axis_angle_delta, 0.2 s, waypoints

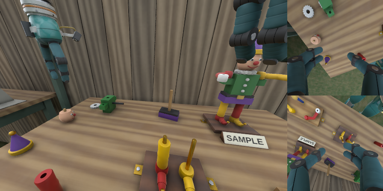R 365 -46 1068, 0 0 -100, -69 72 0, 43, tips 0 -33 146, 12 28 147, -12 28 147. L 358 402 1003, 0 0 -100, -26 -97 0, 60, tips 0 39 146, 12 -38 147, -12 -38 146. Base. Head 25 22. Camera 192 39 1058, 84 39 -38, 42 -91 0

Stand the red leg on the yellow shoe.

right position: -2.2 4.3 -2.3; rotation: 0.06 0.03 1.00 8.0; gripper: 2.5; thumb: 0.0 0.8 -0.2; index: 0.0 -0.7 -0.2; middle: 0.0 -0.7 -0.2
left position: 0.0 0.0 0.0; rotation: -0.99 -0.14 0.00 0.1; gripper: 6.0; thumb: 0.0 0.0 0.0; index: 0.0 0.0 0.0; middle: 0.0 0.0 0.0
base: 0.0 0.0 0.0
head: -0.1 0.0
